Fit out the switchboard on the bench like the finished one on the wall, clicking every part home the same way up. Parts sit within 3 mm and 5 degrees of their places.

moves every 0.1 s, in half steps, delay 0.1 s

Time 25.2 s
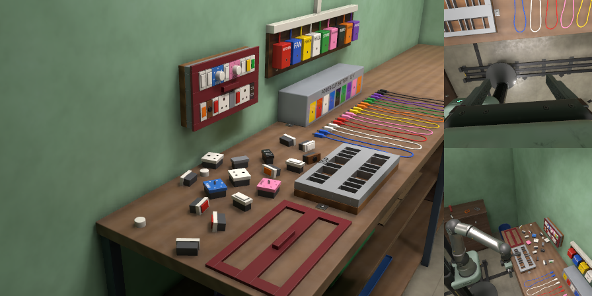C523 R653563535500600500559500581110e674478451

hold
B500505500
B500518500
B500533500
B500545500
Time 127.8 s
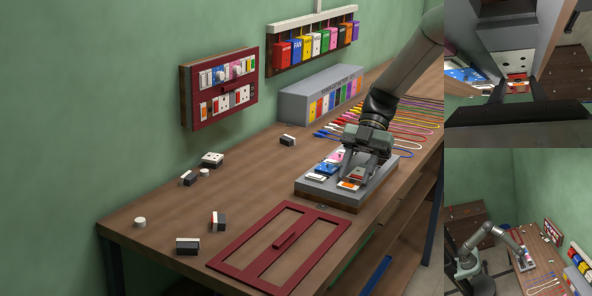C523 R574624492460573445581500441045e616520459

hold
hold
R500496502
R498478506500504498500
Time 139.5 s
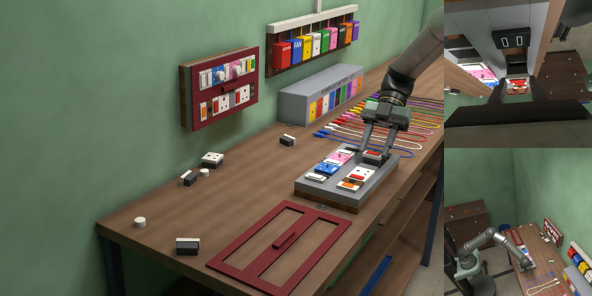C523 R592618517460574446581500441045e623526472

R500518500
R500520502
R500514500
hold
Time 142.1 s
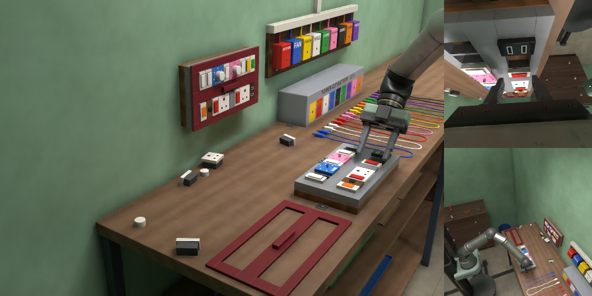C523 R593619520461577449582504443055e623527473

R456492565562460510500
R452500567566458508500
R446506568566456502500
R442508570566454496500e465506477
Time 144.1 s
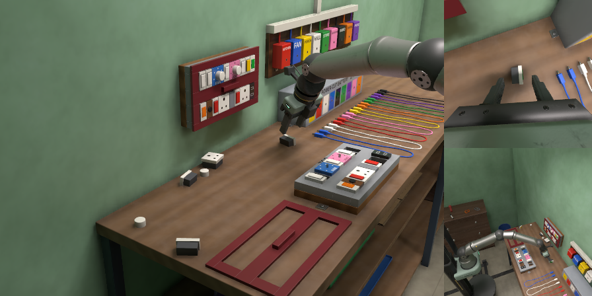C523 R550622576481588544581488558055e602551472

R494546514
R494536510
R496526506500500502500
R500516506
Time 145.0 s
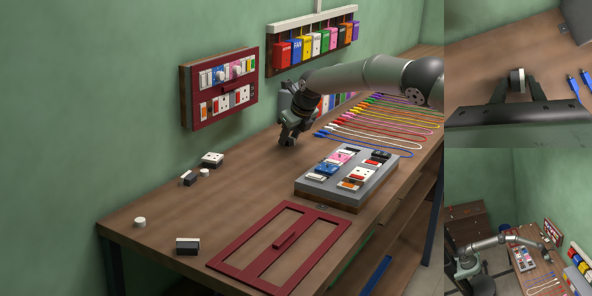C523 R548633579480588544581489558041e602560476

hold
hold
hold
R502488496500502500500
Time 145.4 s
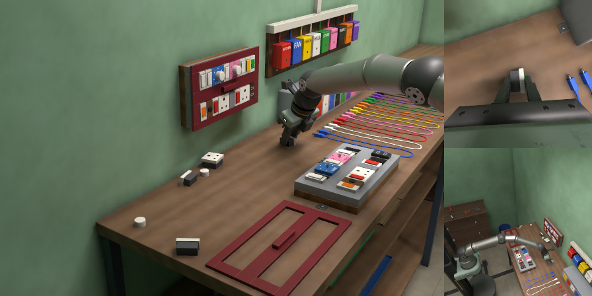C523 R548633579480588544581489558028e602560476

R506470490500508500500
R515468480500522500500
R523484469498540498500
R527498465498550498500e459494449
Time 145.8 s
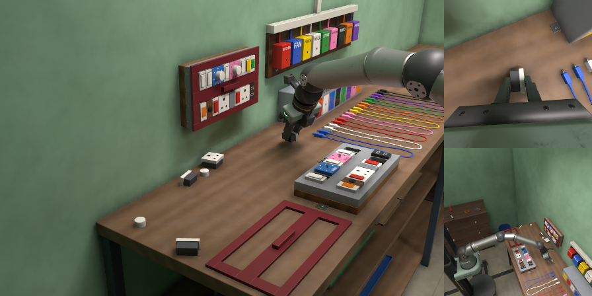C523 R550628577484588545585489551028e600555472

R527508467500550500500e459506451
R521520477502538500500
R512528488502520500500
R504526496500508500500
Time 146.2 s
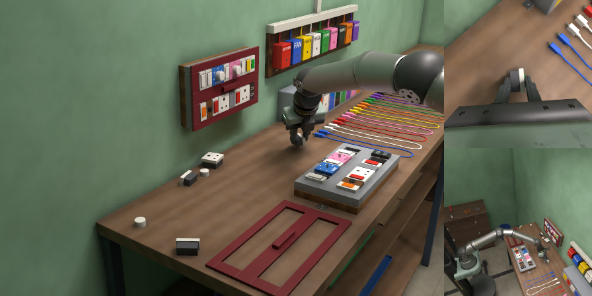C523 R556630570500588548598489519028e592555463

R500512498
hold
hold
R500502500500500500511
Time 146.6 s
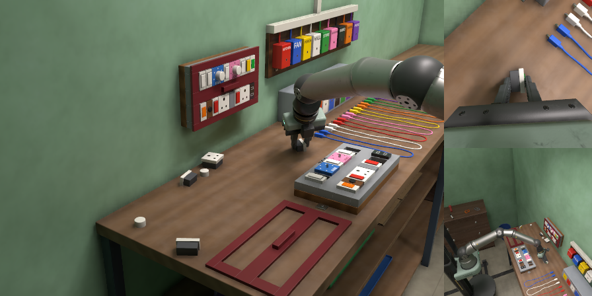C523 R556633570502588548598489515028e591557462

hold
hold
R500496500500498500500
R500482496498494500500
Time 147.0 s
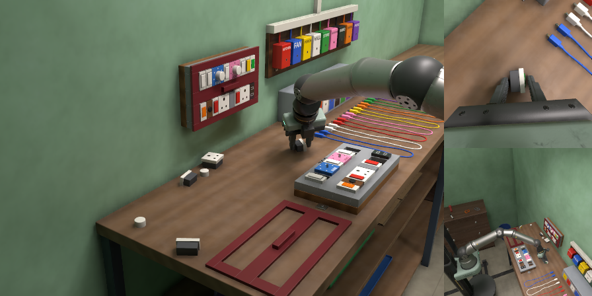C523 R556633570502588548598489515039e591557462

R502470492494486500500
R504472494488468500500
R508482498484452502500
R510488502484444504500
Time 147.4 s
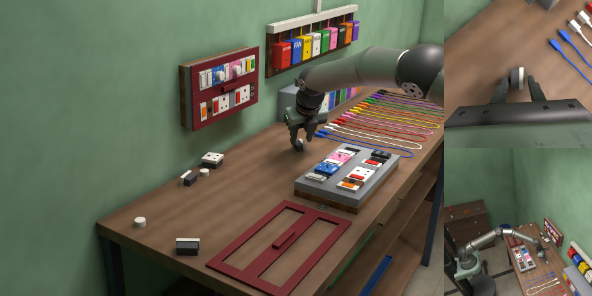C523 R556629568496590544595490529039e595551464

R508490502486438508500
R508492502488436510500
R510490504492436512500
R508492502496436516500
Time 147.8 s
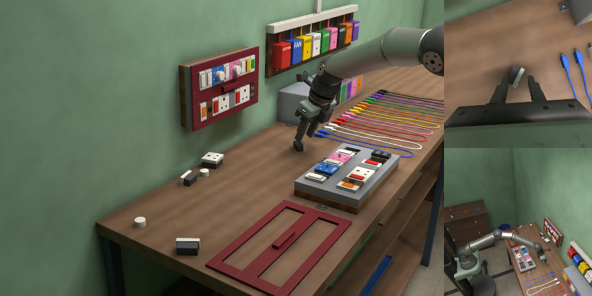C523 R559626569475593527572499569039e609544475

R510494502497436520500
R512494504501436522500
R512494506505440524500e551530545
R514494504509444526500e547532539
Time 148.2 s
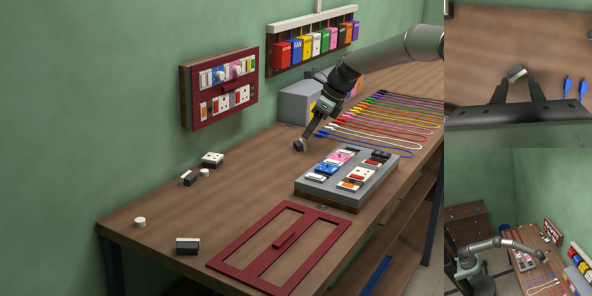C523 R561625570454588508531507595039e624546486

R512494502509448526500e549536537
R516492504509458522500
R514490504509470518500
R508494502506484510500
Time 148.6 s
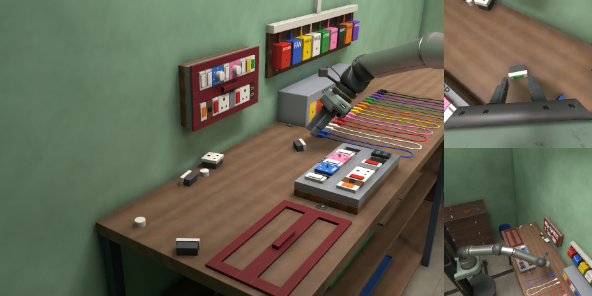C523 R564623571438578493491502600039e634553494

hold
hold
hold
R496506500498500500519
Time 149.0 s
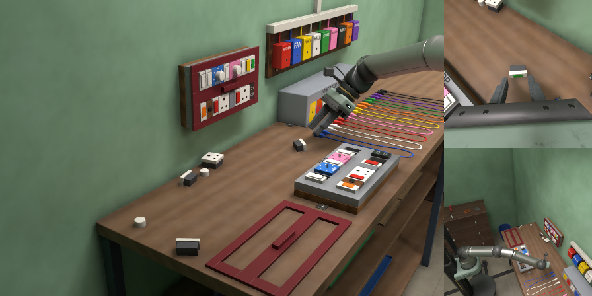C523 R565622571435575490484499599039e636555496

R492514498
R490520498500502500500
R488522498
R486530498
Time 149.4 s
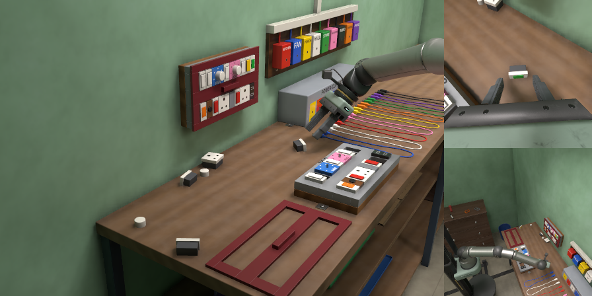C523 R564625571435575490484500599058e635557496

R484534498498502500500
R486528498
R490522498
R492514500
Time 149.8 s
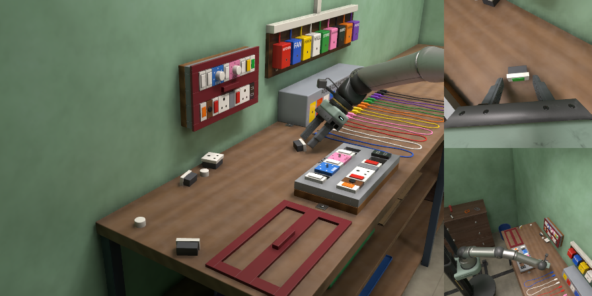C523 R560631570435575490486501599058e633561497

R496508500
R498504500
R500502500
hold
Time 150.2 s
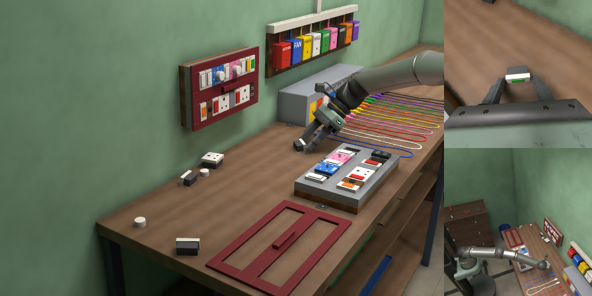C523 R559633570435575490486501599058e633563497

hold
R500500500500500500460
R500500500500500500460
R500500500500500500460
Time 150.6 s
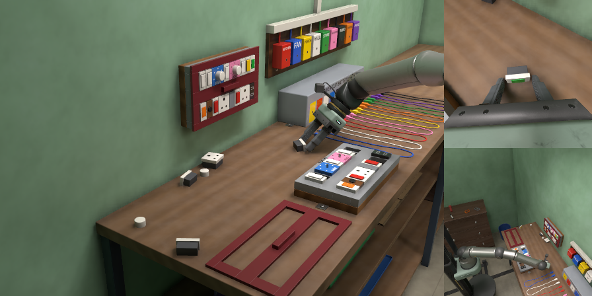C523 R559634570435575490486501599045e633563497

R500500500500500500490
R502496500500500500490
R510478496504500496490
R520460493512496490500
R531452481527488473500
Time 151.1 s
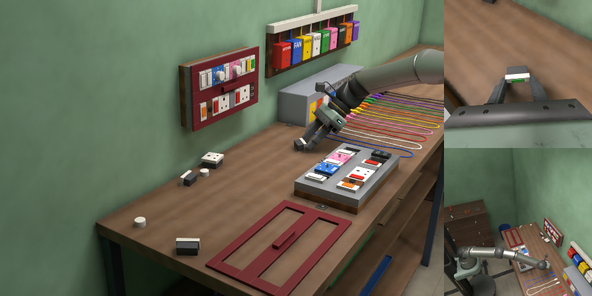C523 R560632570436576491486500599045e633560496

R541458467539482455500
R545462459546476445500
R549466459546472439500
R547472457544472437500
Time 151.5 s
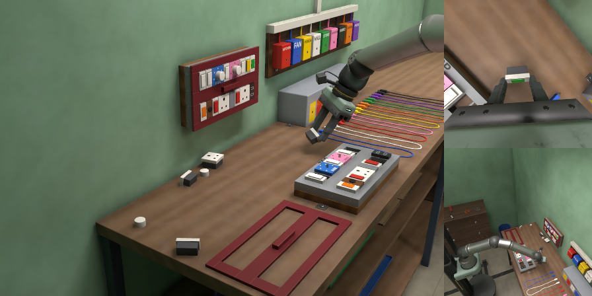C523 R569622563460591507470480593045e628536483

R545474457540472435500e427448396
R545480457536472431500
R543482459532472429500
R543484461528474433500
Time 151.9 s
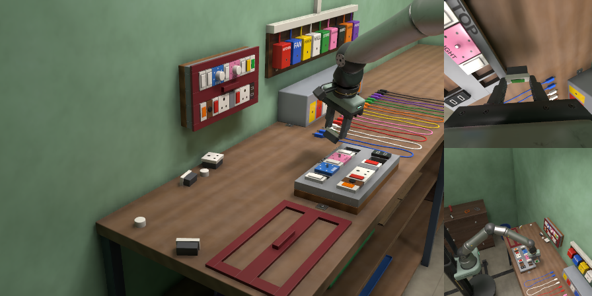C523 R579617554503595532439476576045e613524461

R537492465524478437500
R527506473517486450500
R517514482511492466500
R510510492505496482500
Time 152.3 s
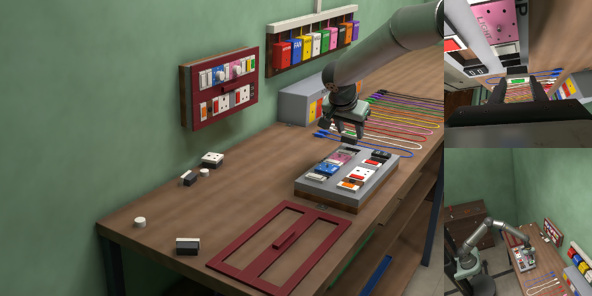C523 R587616547535579551421496561045e600526445

R502504496
hold
hold
R498510500498498500500
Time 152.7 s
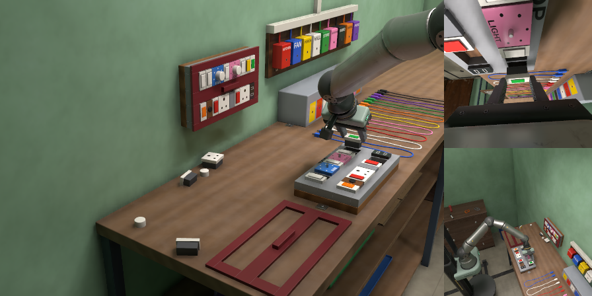C523 R588617545540575553420501560045e597528443

R498518500498498502500
R500522500
R502520500
R500514500
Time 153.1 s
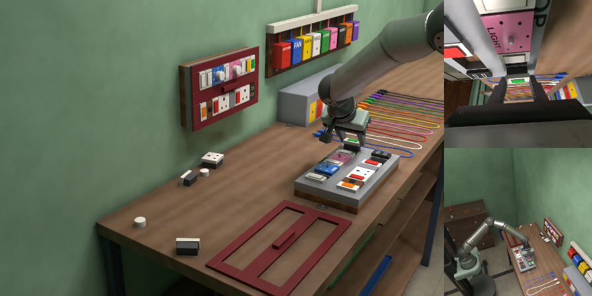C523 R588620545539575553420500559045e596529443

hold
hold
R498516500
R498526500
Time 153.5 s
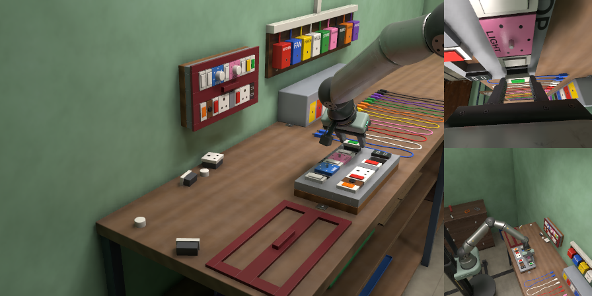C523 R588621546539575553419500559045e596530444

R498530500
R500532498
R500534498
hold
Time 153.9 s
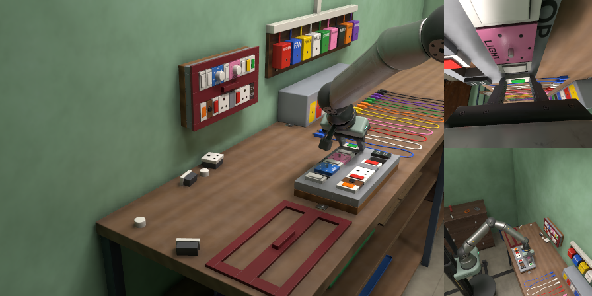C523 R588624546540574554419500559045e594532444

R500514498
R500498498
R500496498
R500494498
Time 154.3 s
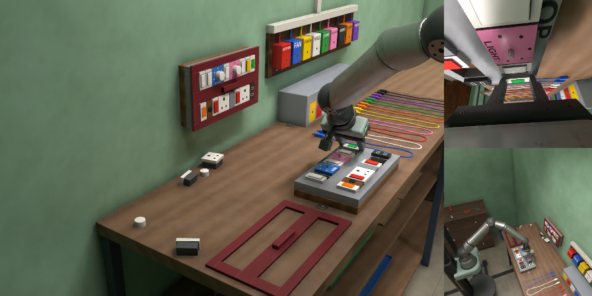C523 R588624546539575554419500559045e595531444

Re500500498
hold
hold
R500496498498500500510
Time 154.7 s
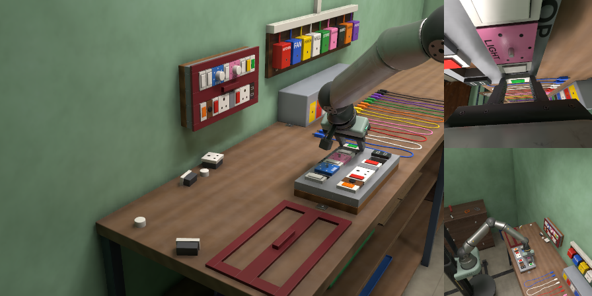C523 R588624546539575553419500559045e595532443

R500498498
R498498498
R498496498
R492480490
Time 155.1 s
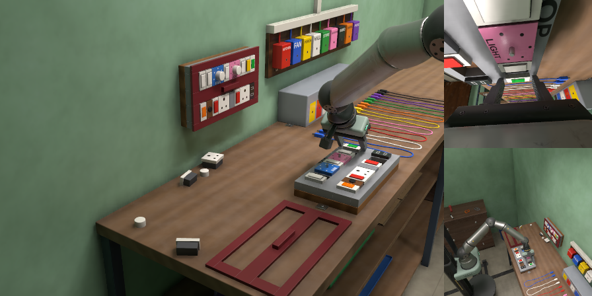C523 R588623545539576553419500559055e595531444

R481466477500504504500
R457468457500510514500
R438480438497514524500
R426490426495518530500
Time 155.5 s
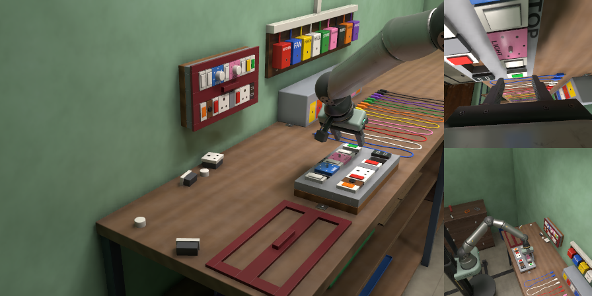C523 R583618540537578551422497562055e597527440

R422496422495522530500
R420500420493524530500e497490468
R418502420493522530500
R418504422493522528500
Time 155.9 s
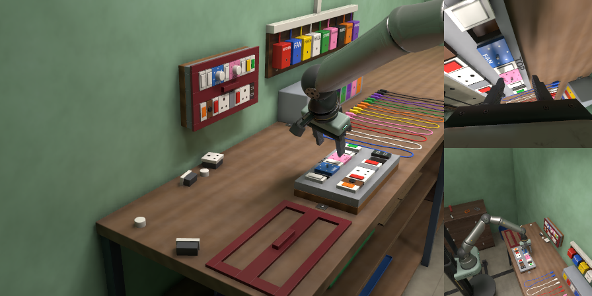C523 R566616523525587543435482574055e597523433

R418506420491522528500
R420506422491522526500
R420506422489522524500
R418508422489522524500e487508476
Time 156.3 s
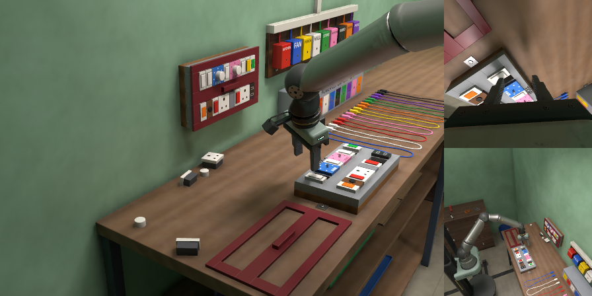C523 R548617505513593535453475585055e597522427

R418508420489522524500e485510472
R418508420489520522500
R420508422489520520500
R420508422489518518500
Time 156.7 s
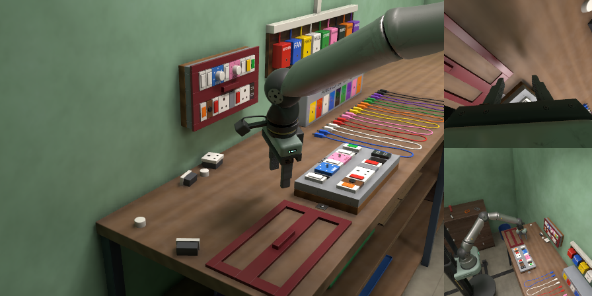C523 R530619487501597526473476593055e593524421

R420508422489518518500
R420508422489518518500
R420508422490516516500
R418506420490512512500e473538475
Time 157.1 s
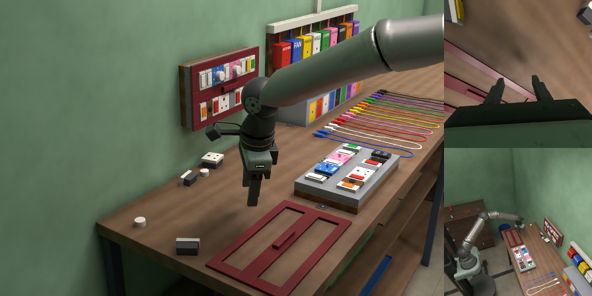C523 R512621469492598518490481598055e589529417

R418506422492510510500
R422506424494510510500
R428504430496508508500
R440504440498504504500
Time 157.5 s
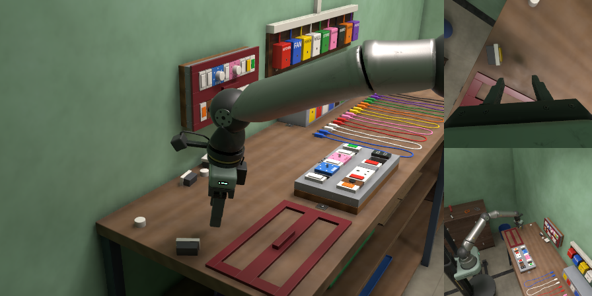C523 R494622452485598513501487599055e583538412

R455504455498502502500
R477500477
R492500494
hold
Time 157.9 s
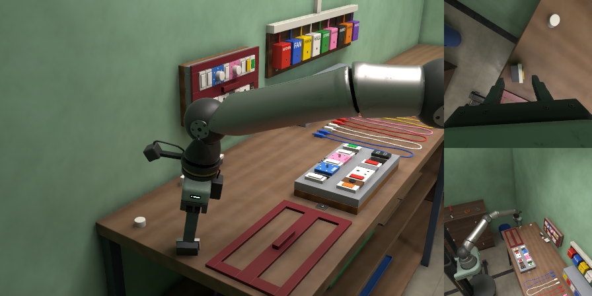C523 R484623441484598512503488599055e579547410

hold
R498520504500500500488
R496542506
R494548506500500502500
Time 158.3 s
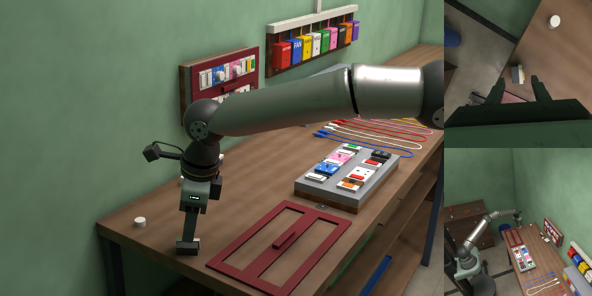C523 R483624442483598512503488599042e578548410

R496536504
R498526504
R498518502
R498506500
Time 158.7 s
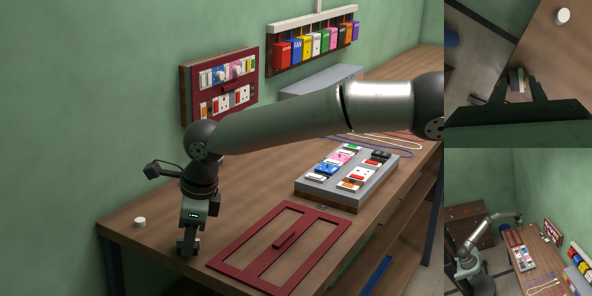C523 R482633443483598512503488599043e577552411

hold
R500500500
hold
R500500500500500500460
R500500500500500500460
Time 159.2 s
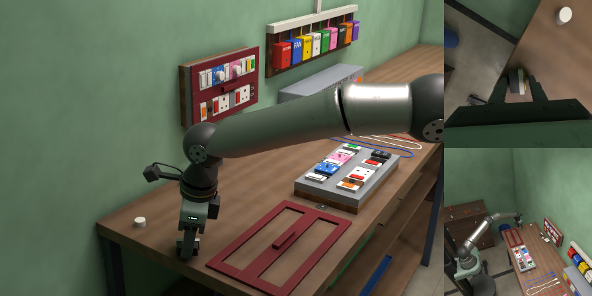C523 R482634443483598512503488599043e576553411

R500500500500500500460
hold
R500498500
R506480504500502500500
R516464510500508500500
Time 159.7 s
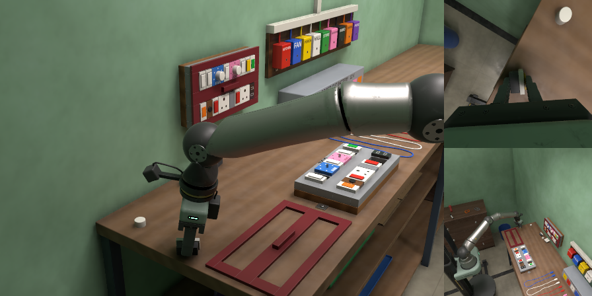C523 R482633443483598512503488599030e576553411

R537468531500522500500
R557486552500536500500e518456493
R560502558500538500500e516466492
R551516549500532500500e508482496
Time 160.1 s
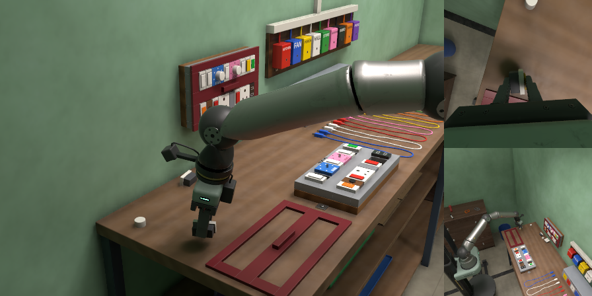C523 R492628451485598515523489597030e580544410

R531528531500520500500
R514530512
R504520502500502498500
R500506500
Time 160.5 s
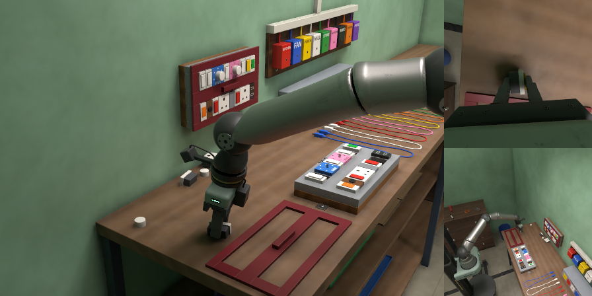C523 R498633457487598517535489593030e581542410

hold
hold
R500500500500500502511
R500502500
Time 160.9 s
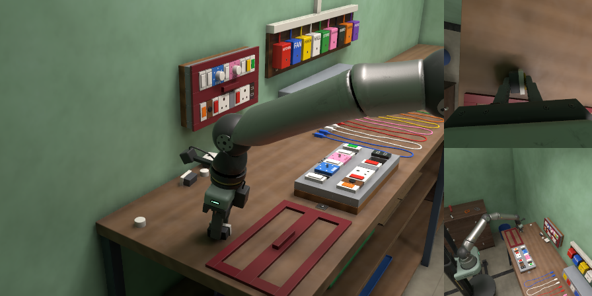C523 R497634457487598517535489593032e580543410

hold
R500496500500498498500
R502480498498494498500
R502468498494486500500
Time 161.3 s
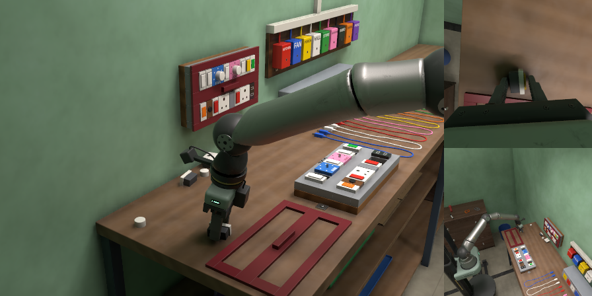C523 R498633457487598516534489593041e581543410

R502472502488468500500
R504482506482452499500
R504488508478442503500
R502490508476438507500
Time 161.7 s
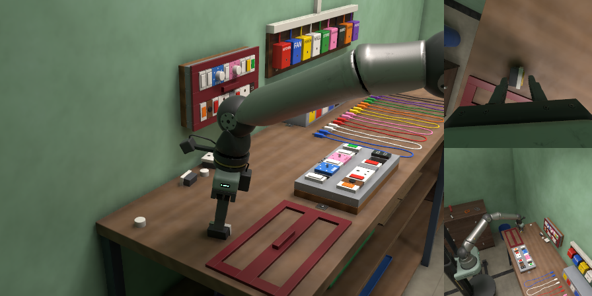C523 R498628457485599502506499600041e583538418

R504492510478436511500
R504494510478436515500
R504492510477438519500
R502494510479440521500
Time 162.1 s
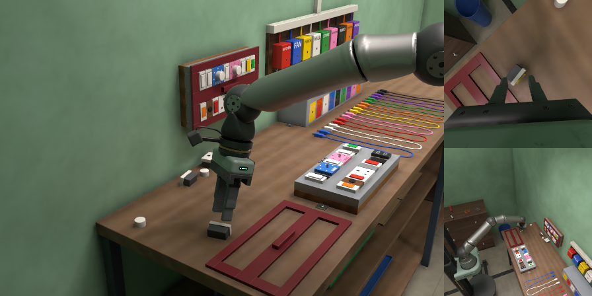C523 R499626459480595476458514590041e587538435

R504492510479440525500e508532560
R504494510479442529500
R504494512481448533500
R504492514483452534500
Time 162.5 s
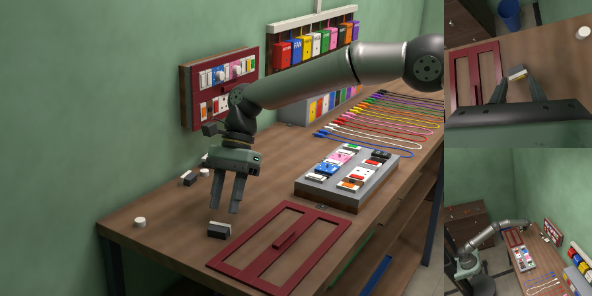C523 R500624462478585452420513559041e589545449

R504490514487462530500
R506490512489472522500
R504492508494486512500
R500500504498496504500
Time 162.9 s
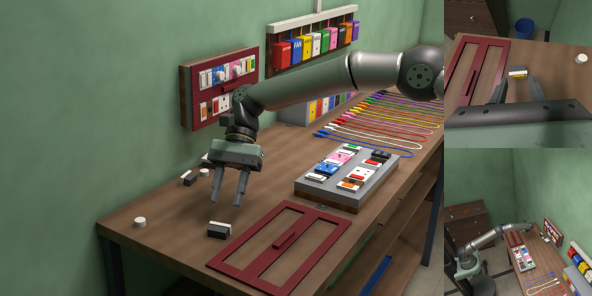C523 R501622465477575439407500536041e591552459

hold
hold
R500508496500500500517
R498516492
